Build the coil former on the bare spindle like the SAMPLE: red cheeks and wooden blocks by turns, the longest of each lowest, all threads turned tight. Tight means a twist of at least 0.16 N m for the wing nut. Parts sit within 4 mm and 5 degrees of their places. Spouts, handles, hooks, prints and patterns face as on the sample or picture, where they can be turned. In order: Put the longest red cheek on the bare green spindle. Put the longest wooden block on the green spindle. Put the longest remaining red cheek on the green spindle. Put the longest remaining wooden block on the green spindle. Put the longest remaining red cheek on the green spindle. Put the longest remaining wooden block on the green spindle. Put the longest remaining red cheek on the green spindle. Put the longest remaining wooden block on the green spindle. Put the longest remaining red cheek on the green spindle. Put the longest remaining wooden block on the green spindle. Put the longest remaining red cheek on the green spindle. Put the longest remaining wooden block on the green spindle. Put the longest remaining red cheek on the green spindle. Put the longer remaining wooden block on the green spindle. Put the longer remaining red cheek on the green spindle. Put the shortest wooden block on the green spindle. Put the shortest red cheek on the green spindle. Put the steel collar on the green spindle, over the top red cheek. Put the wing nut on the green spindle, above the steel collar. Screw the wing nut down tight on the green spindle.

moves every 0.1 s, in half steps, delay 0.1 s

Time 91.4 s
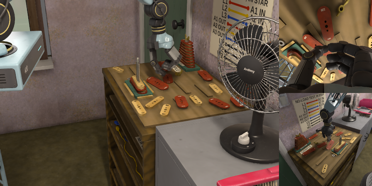C525 R522643613510599496595489472000t500499676i530514632m500515633r470514632e446485586

R498498500t500501500
hold
Rt500490504i500506513m500503511r500506513
Rt500466510i500536538m500521535r500536538
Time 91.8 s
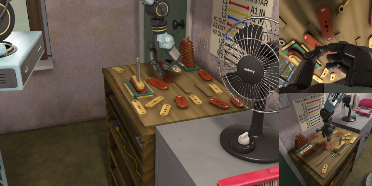C525 R522643613509600497595490472000t500500676i530514632m500515633r470514632e447485586

Rt500437508i500580538m500553545r500575540
Rt500423498i500593514m500564532r500589517
Rt500445494i500573488m500554510r500569493
Rt500467493i500537483m500528499r500537484
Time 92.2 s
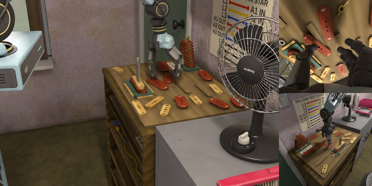C525 R522643613509600497595490472091t500447686i530586675m500562679r470582677e447485586

Rt500479493m500512498r500516490
Ri500506495r500510492
Rt500494496i500502498m500499500r500507495
R500500500500498500500t500502498m500494500
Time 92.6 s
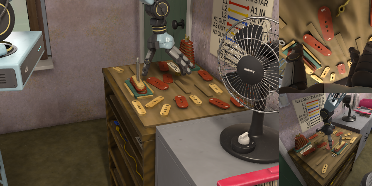C525 R522643613509600497595490472152t500409677i530623658m500591678r470622659e447485586

Rt500507499m500491500
R500500498500492500500t500509499m500490500
R500500498500488500500t500510499m500490499
R500500498500484500500t500509499m500490499
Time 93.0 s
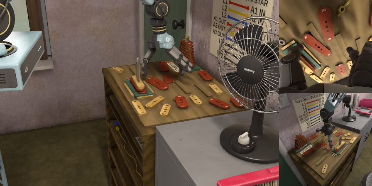C525 R522643613509600497596490475139t500417676i530622659m500579679r470625657e447485585

R498500500500482500500t500507500m500490500
R498500500500482500500t500506500m500490500
R500500500500482500500t500506500m500489500
R500500500500482500500t500507500m500488500
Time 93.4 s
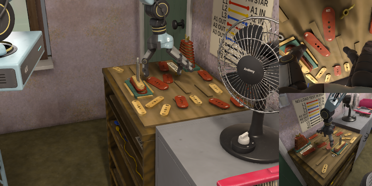C525 R522643613510600498599490487117t500426676i530622659m500567678r470625657e449484583

R500500500500482500500t500508499m500488500
R500500500500482500500t500508499m500489500
R498498500500482500500t500508500m500489500
R498500500500482500500t500508500m500495500
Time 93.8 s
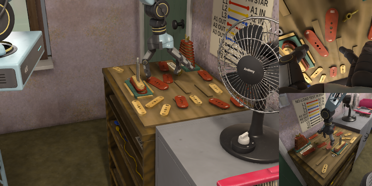C525 R522643613510600499600490501095t500435676i530622659m500553678r470625657e451483580

R498500500500482500500t500509500m500495499
R498502500500482500500t500510500
R496504499502482500500t500510500
R494508499502482500500t500499500m500498500
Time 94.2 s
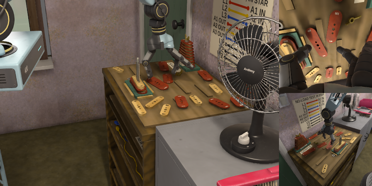C525 R522643613510600500599490512081t500443676i530622659m500547677r470625657e452483579

R495510497500482500500t500504500i500501499m500488499r500499501
R494514500500482500500t500501500i500503497m500499500r500500499
R494514500500482500500t500505500i500503497
R492512498500484500500t500502500m500503501r500501499
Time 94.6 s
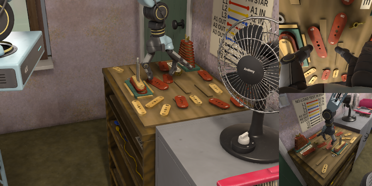C525 R520646614510600502596490526071t500447676i530621660m500542677r470623659e455483576

R492510498500486500500t500510499i500501499m500488498r500500499
R494508500500490500500t500501500i500503497m500502500r500504496
R496506501500494500500t500501499i500505496r500505496
Rr500505496
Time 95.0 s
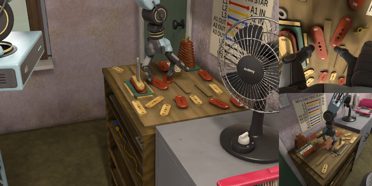C525 R519648613509600503593490535064t500453676i530621661m500540677r470619662e457483576

Ri500504496r500505496
Ri500501499
hold
R500502498
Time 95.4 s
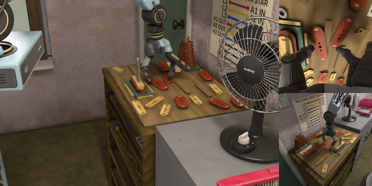C525 R519648613509600503593490536071t500451675i530625657m500546677r470625657e457483575

R500506500
R500514500
R500516500500498502500
R500516498
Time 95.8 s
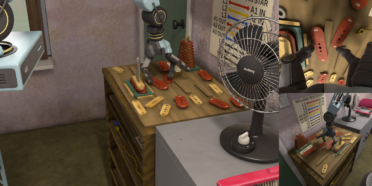C525 R519651614509600503593491536071t500451675i530625657m500546677r470625657e458485576

R502510499500500500500
R502506500
R506502501
R512502503t500501500
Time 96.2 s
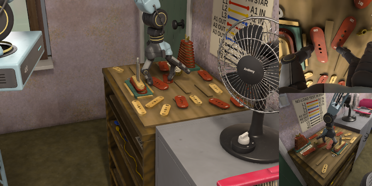C525 R519652614508600503593491536072t500451675i530625657m500546677r470625657e459486576

R516502504
R516502504
R516502504
R516502504
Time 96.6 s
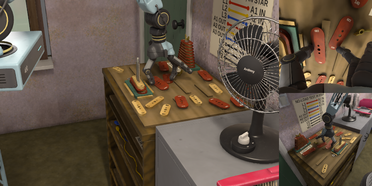C525 R522652614508600503593491536072t500450675i530625657m500546677r470625657e460487576

R512502503t500503500
R510502502t500503501
hold
R502502499t500504500
